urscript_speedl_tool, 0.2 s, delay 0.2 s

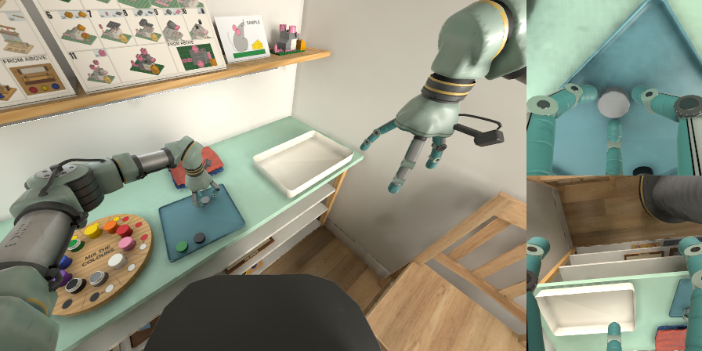R 301 269 318, 0 100 0, -100 0 -1, 142, tips 0 -82 147, 71 41 147, -71 41 147. L -236 580 467, 0 100 0, 95 0 30, 44, tips 0 30 147, 26 -15 147, -26 -15 147. Base. Camera 1382, 0 69 72, 100 0 0

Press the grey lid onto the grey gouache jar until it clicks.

speedl(in_tool([0.000, 0.000, 0.000, 0.00, 0.00, 0.00]), a=5) # right
rq_move(0) # right
set_thumb([0.000, 0.000, 0.000]) # right
set_index([0.000, 0.000, 0.000]) # right
set_middle([0.000, 0.000, 0.000]) # right
speedl(in_tool([0.000, 0.000, 0.000, 0.00, 0.00, 0.00]), a=5) # left
rq_move(179) # left
set_thumb([0.000, -0.018, -0.001]) # left
set_index([-0.021, 0.009, 0.001]) # left
set_middle([0.018, 0.009, 0.001]) # left
set_base([0.000, 0.000, 0.00])
